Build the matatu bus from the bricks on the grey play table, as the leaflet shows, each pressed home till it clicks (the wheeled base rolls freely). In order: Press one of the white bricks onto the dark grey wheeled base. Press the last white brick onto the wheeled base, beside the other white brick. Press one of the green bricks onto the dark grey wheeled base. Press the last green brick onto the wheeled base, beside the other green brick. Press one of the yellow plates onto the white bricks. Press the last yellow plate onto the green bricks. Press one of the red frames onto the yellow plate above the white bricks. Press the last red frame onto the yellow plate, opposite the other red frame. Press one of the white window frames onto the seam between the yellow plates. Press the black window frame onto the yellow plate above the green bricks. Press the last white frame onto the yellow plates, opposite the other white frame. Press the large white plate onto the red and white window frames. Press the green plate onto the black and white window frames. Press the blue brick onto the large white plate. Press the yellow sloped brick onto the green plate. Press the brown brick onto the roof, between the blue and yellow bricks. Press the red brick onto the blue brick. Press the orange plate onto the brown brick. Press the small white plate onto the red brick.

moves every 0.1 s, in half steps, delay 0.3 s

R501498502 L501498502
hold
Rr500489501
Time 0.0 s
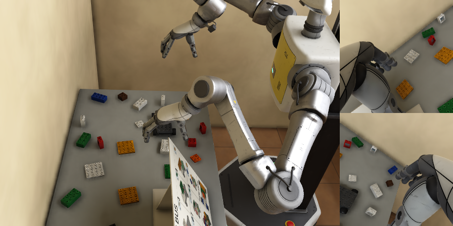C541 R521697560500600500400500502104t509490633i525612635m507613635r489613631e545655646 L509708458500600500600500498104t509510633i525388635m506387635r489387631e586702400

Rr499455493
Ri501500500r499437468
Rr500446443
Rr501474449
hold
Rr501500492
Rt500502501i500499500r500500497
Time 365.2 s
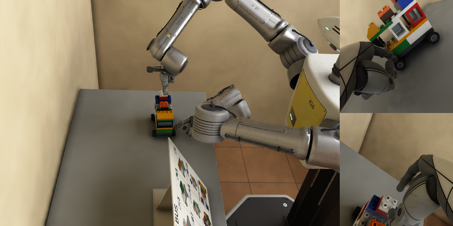C541 R506724541496600500494499600021t515524623i517577623m507547580r489544571e552627571 L535764513465594497594535498000t527415602i531381631m505456570r489459563e541684448

hold
R503484497t500499500i500502500 L503490499
R503464499t499495500i499505500 L507476498e500470506
R503438499501500498500t498492503i499508503 L518454502i500502500e502446515
R503418499501500496500t498491505i499510507e512486502 L528436505i501499499e506432521
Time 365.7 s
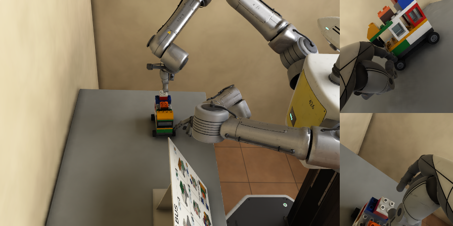C541 R506722541496600500494499600021t515524623i517577623m507547580r489543571e553626572 L535764513465594497594535498000t527415602i531381631m505456570r489459563e541684448

R503408499499500496500t497486509i500511509e527464502 L520444502500502500500i501498499e506438514
R501412498499500496500t497487508i500507508 L508460500e504454508
R501432496t497486505i500510505 L501454498e501458496
R501454496i500511502 L499438497e501450490
R503478499i500510501 L501428498e508426494
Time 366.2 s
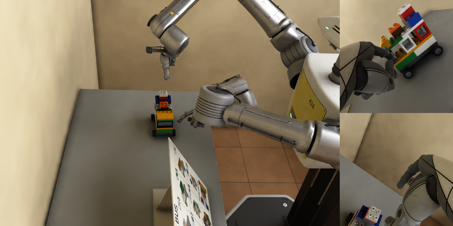C541 R506702541499600500494500600042t512510630i516591632m507547580r489543571e559619574 L539752514466594498594534497000t527415602i531382631m505456570r489459563e542670452

R503490499500500500500t499497500 L503422499e512418495
R503498499 L503422497e507436485
L502424492
L501426477499500496500
L500430460500500492500
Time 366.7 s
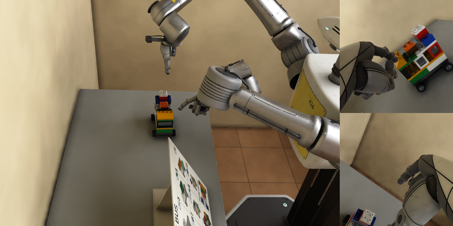C541 R506694541500600500494500600060t510499633i516604635m507547580r489543571e563614573 L539735514466594498594534497000t527415602i531382631m505456570r489459563e544653451

L501432437502500488500
L500434420500500485500
L500436412500500485500
L501438410501500484500
L503436409501498484500
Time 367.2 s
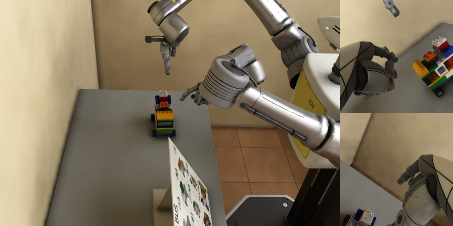C541 R506694541500600500494500600061t510498633i516604636m507547580r489543571e563614573 L539715504472596498596528497000t527415602i531382631m505456570r489459563e543639437

L505438411501498484500
L503438411499500483500
L503438411499500483500
L502438413501500484500
L504444420500500485500
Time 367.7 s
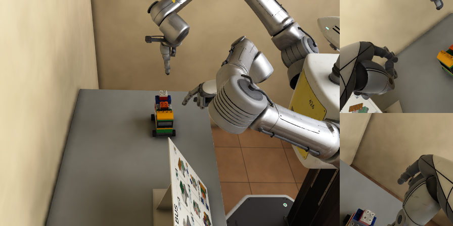C541 R506694541500600500494500600061t510498633i516604636m507547580r489543571e563614574 L540699480486599500599514498000t527415602i531382631m505456570r489459563e546629404

L503458438500500487500
L502474461
L502488482499498496500
hold
L502498501
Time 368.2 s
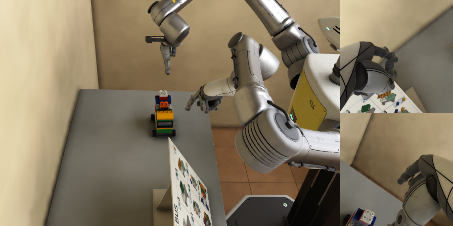C541 R506694540500600500494500600061t510498633i516604636m507547580r489543571e563614574 L541685460499600501600501497000t527415602i531382631m505456570r489459563e556626375

hold
hold
hold
hold
hold
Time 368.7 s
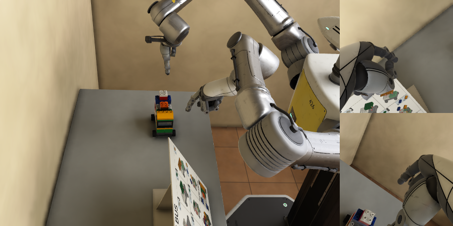C541 R506694540500600500494500600061t510498633i516604636m507547580r489543571e563614574 L541684459500600500600500498000t527415602i531382631m505456570r489459563e558626372

hold
hold
hold
hold
hold
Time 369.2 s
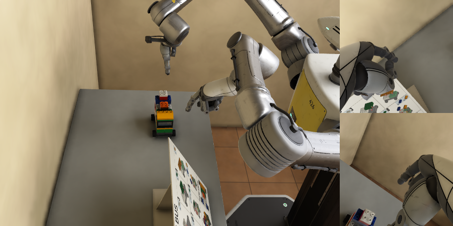C541 R506694540500600500494500600061t510498633i516604636m507547580r489543571e563614574 L541684459500600500600500498000t527415602i531382631m505456570r489459563e558626372

done
